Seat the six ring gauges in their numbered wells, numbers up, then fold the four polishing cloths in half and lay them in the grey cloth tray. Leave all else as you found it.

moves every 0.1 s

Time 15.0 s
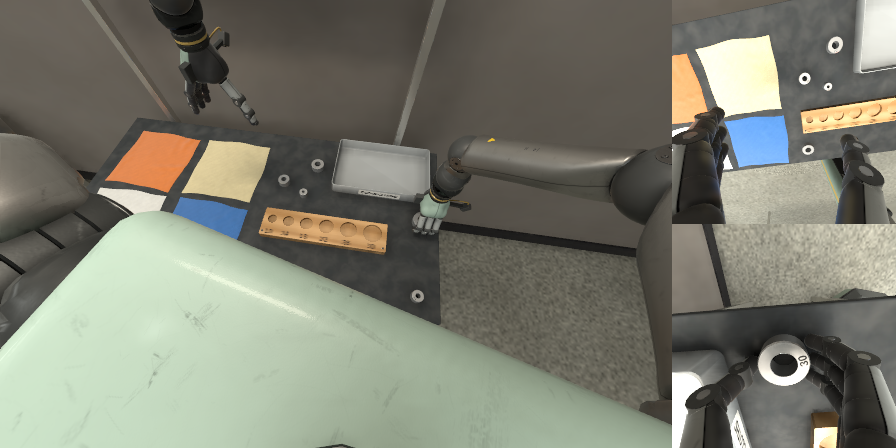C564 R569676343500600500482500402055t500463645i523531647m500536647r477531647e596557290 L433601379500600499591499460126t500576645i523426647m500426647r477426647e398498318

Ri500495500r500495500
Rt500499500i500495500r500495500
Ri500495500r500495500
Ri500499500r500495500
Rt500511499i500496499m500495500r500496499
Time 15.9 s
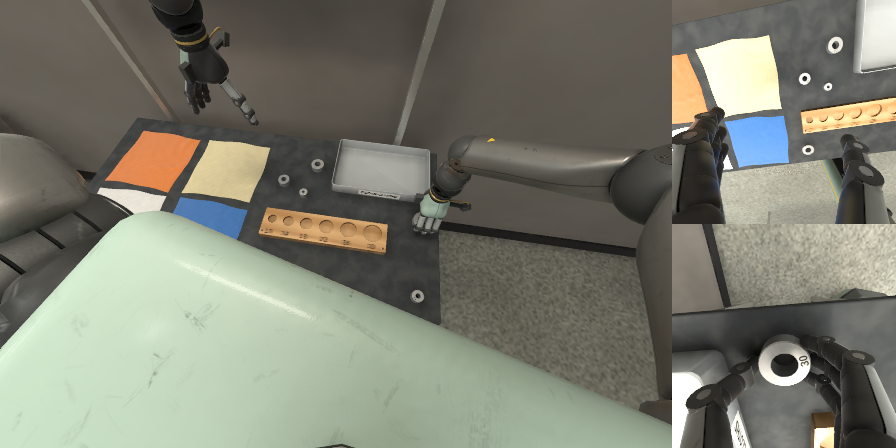C564 R569676343500600500482500402052t500465645i523526646m500535646r477526646e596557290 L433601379500600499591499460126t500576645i523426647m500426647r477426647e398498318

L500498498
Rm500484497
hold
hold
R500497499
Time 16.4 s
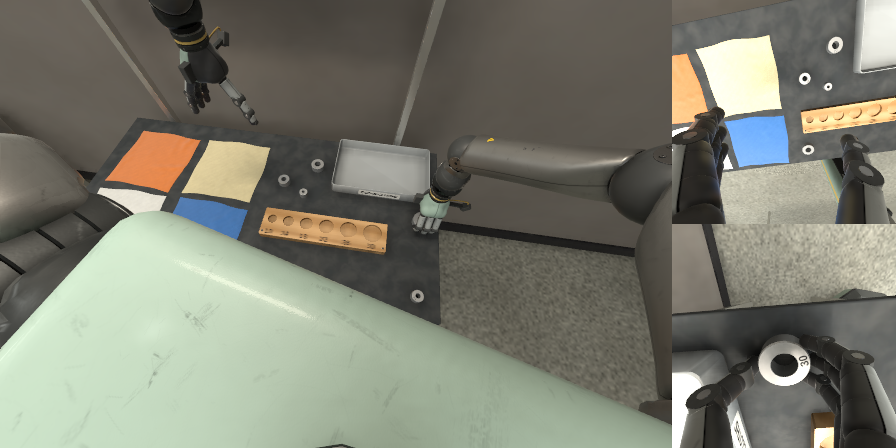C564 R569676343500600500482500402052t500465645i523526647m500535646r477526646e595557290 L433601379500600499591499460126t500576645i523426647m500426647r477426647e398498318

R500494499
R501490499
R501487499
R501486499
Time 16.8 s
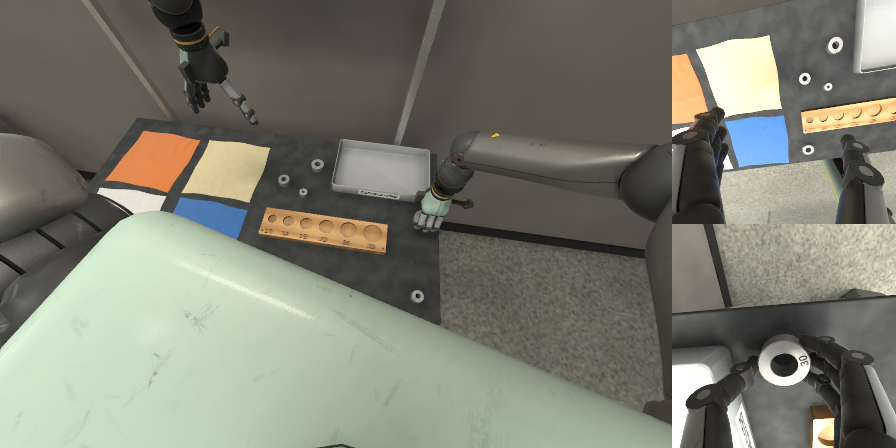C564 R569672343500600500482500402052t500465645i523526647m500535646r477526646e596555290 L433601379500600499591499459126t500576645i523426647m500426647r477426647e398498318

R500486498
R500489498
R501492499
hold
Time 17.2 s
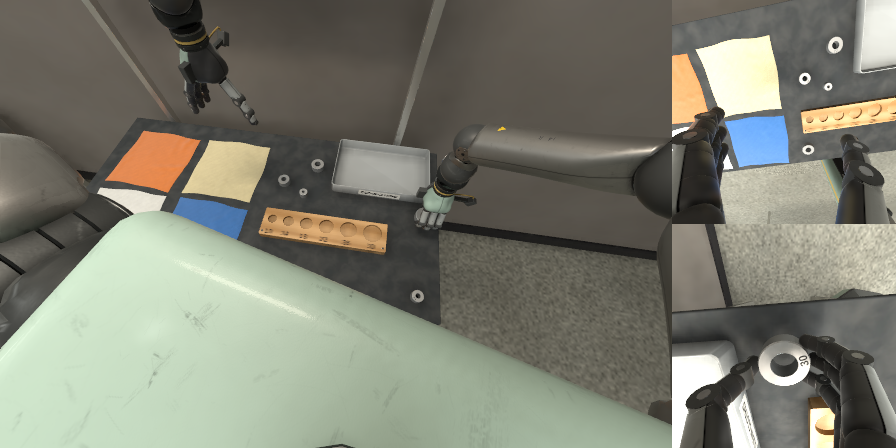C564 R569669343500600500482500402052t500465645i523526647m500535646r477526646e598552289 L433601379500600499591499460126t500576645i523426647m500426647r477426647e398498318

R500497499
R500498498
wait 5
R500498498
hold
hold
hold
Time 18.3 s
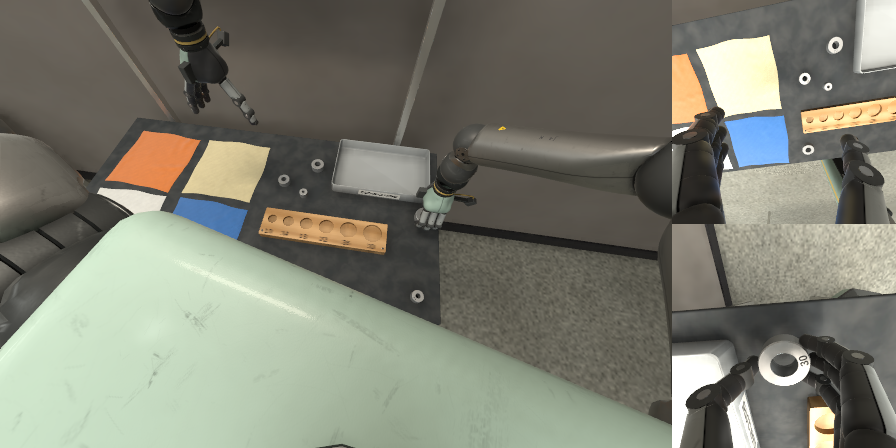C564 R569668343500600500482500402052t500465645i523526647m500535646r477526646e598552289 L433601379500600499591499460126t500576645i523426647m500426647r477426647e398498318

R501494498
R500489498
R498483498
R494479497
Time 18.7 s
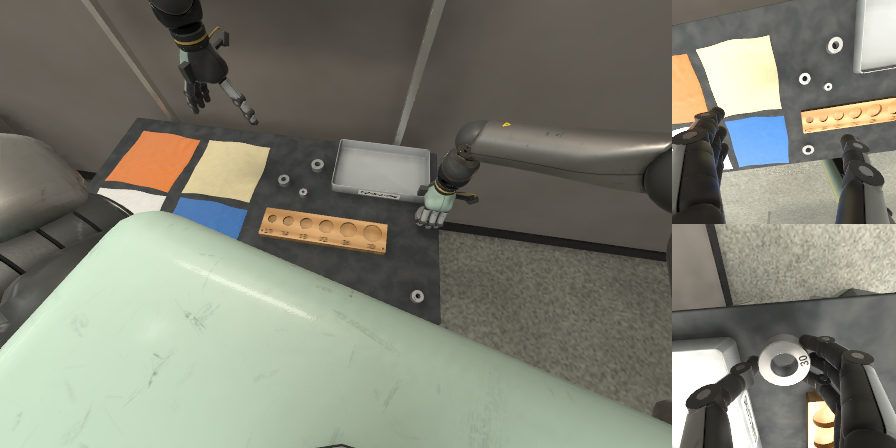C564 R568665342500600500482500402052t500465645i523526647m500535646r477526646e599550289 L432601379500600499591499460126t500576645i523426647m500426647r477426647e398498318

R485480494e496486504
R475485491
R470491490
R470496490
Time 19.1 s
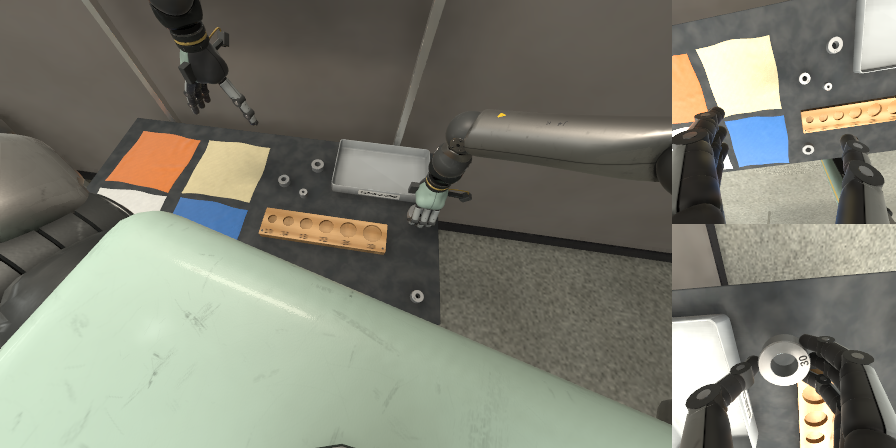C564 R559659340500600500482500402052t500465645i523526647m500535646r477526646e597545290 L432601379500600499591499460126t500576645i523426647m500426647r477426647e398498318

R470498490
R469499489
R469499489
R469499489
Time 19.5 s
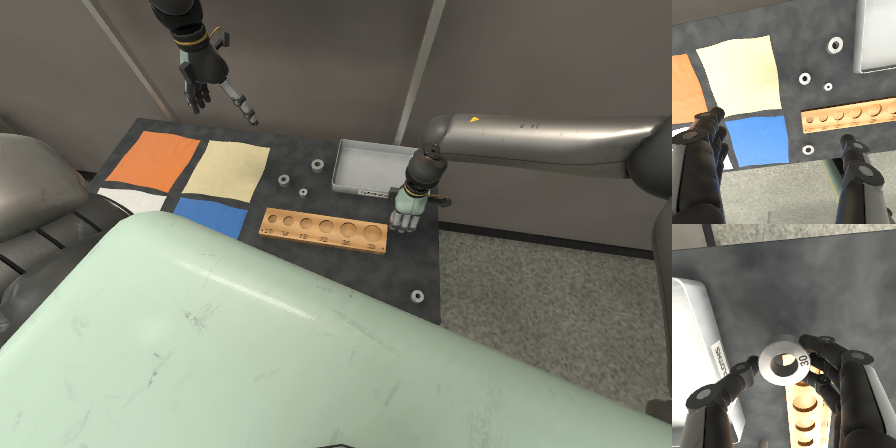C564 R545659336500600500482500402052t500465645i523526647m500535646r477526646e591547293 L433602379500600499591499460126t500576645i523426647m500426647r477426647e398498318

R470499490
R473499491
R476498491
R480498492
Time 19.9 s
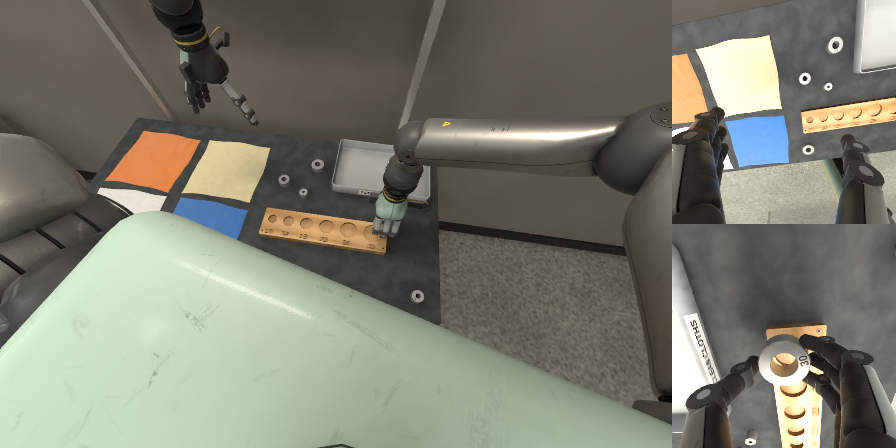C564 R533659333500600500482500402052t500465645i523526647m500535646r477526646e585549296 L433602379500600499591499460126t500576645i523426647m500426647r477426647e398498318

R486499494
R491499496
R496498498
hold
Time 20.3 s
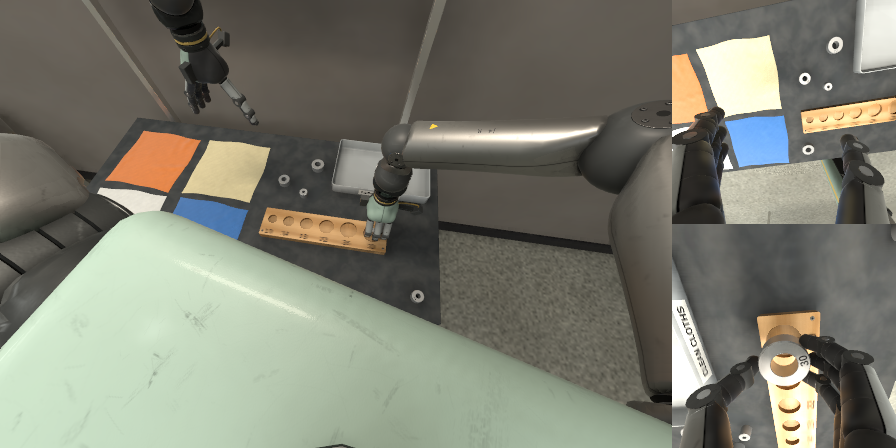C564 R528659331500600500482500402052t500465645i523526647m500535646r477526646e582550297 L433601379500600499591499460126t500576645i523426647m500426647r477426647e398498318

hold
R500501498
R499505498
R499509499
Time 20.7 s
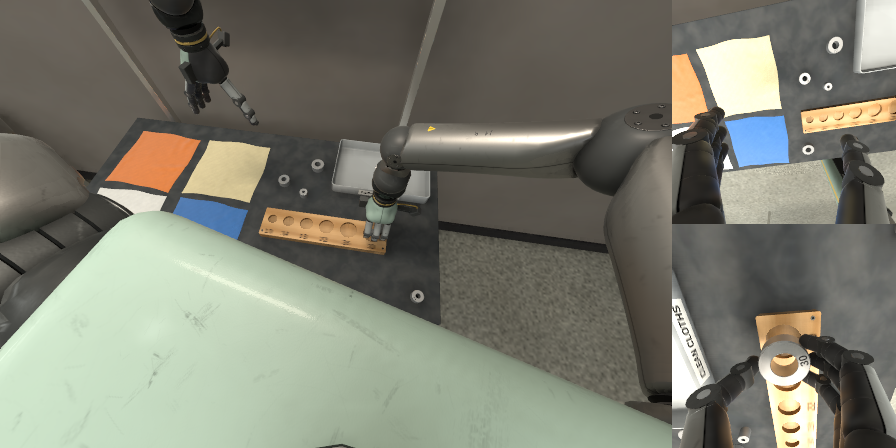C564 R527661331500600500482500402052t500465645i523526647m500535646r477526646e581551297 L433601379500600499591499459126t500576645i523426647m500426647r477426647e398498318

R499512499
R499513498
R500512498
R500509498
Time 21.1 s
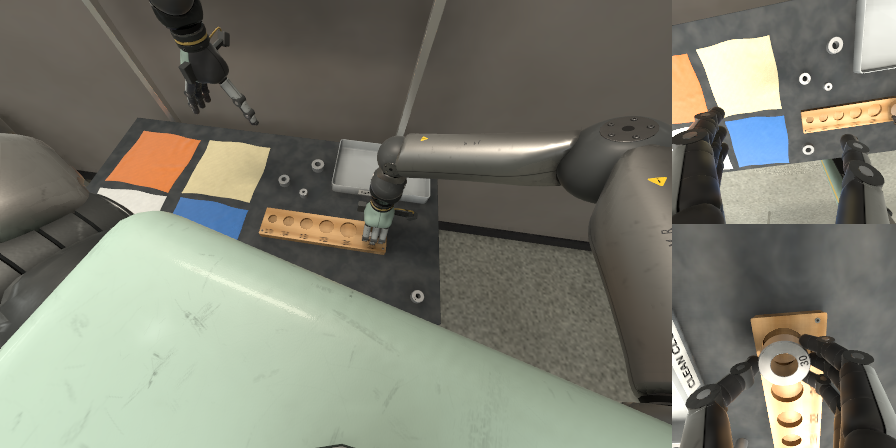C564 R527668331500600500482500402052t500465645i523526647m500535646r477526646e580555297 L433602379500600499591499460126t500576645i523426647m500426647r477426647e398498318

R500506499
R501502499
hold
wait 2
R501499498
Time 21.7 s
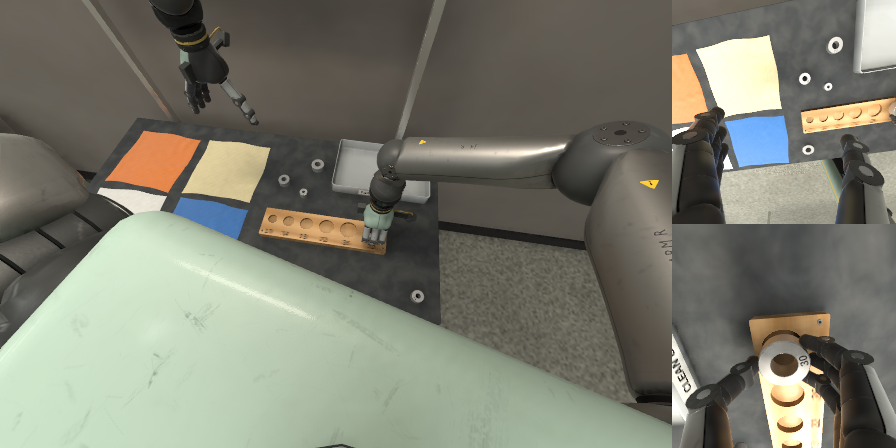C564 R527669331500600500482500402052t500465645i523526647m500535646r477526646e579556297 L433601379500600499591499460126t500576645i523426647m500426647r477426647e398498318

R502500498
R502501498
R502501499
hold
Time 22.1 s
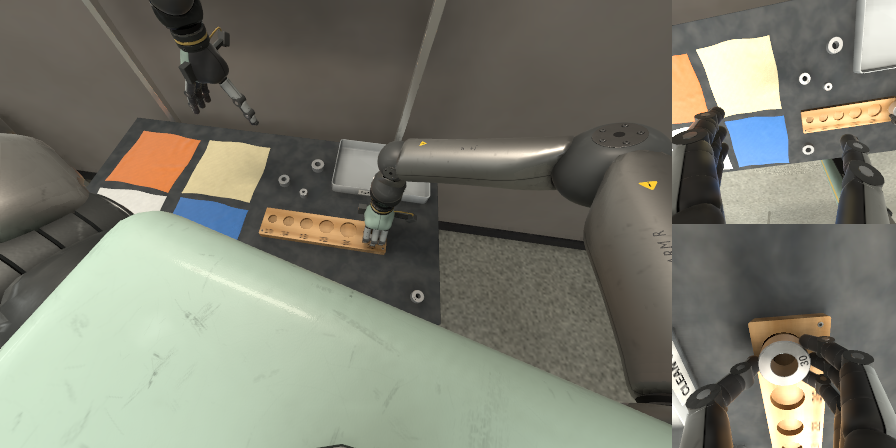C564 R528670331500600500482500402052t500465645i523526647m500535646r477526646e579557297 L433601379500600499591499460126t500576645i523426647m500426647r477426647e398498318

R501499498
hold
hold
R500499499
R500500499
